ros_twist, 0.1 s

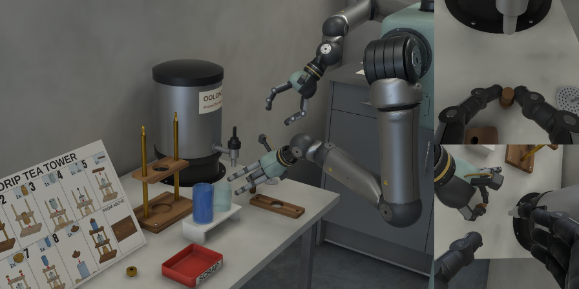R 463 -13 1013, 43 49 -76, 83 13 55, 54, tips 0 -37 145, 23 35 146, 0 35 147, -23 35 147. L 501 62 815, 73 -15 -66, -21 -98 -1, 10, tips 0 16 145, 23 -103 129, 0 -12 147, -23 -101 131. Base. Camera -279 1543 1594, 49 -79 -37, -85 -53 1

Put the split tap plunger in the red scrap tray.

right_twist: {linear: {x: 0.000, y: 0.000, z: 0.000}, angular: {x: 0.00, y: 0.00, z: 0.00}}
right_gripper: {position: 0.054}
right_thumb: {thumb_x: 0.000, thumb_y: 0.000, thumb_z: 0.000}
right_index: {index_x: 0.000, index_y: 0.000, index_z: 0.000}
right_middle: {middle_x: 0.000, middle_y: 0.000, middle_z: 0.000}
right_ring: {ring_x: 0.000, ring_y: 0.000, ring_z: 0.000}
left_twist: {linear: {x: -0.010, y: 0.003, z: 0.022}, angular: {x: 0.00, y: 0.00, z: 0.00}}
left_gripper: {position: 0.000}
left_thumb: {thumb_x: 0.000, thumb_y: -0.042, thumb_z: -0.018}
left_index: {index_x: 0.000, index_y: 0.040, index_z: 0.030}
left_middle: {middle_x: 0.000, middle_y: 0.060, middle_z: -0.031}
left_ring: {ring_x: 0.000, ring_y: 0.030, ring_z: 0.020}
cmd_vel: {linear: {x: 0.000, y: 0.000}, angular: {z: 0.00}}
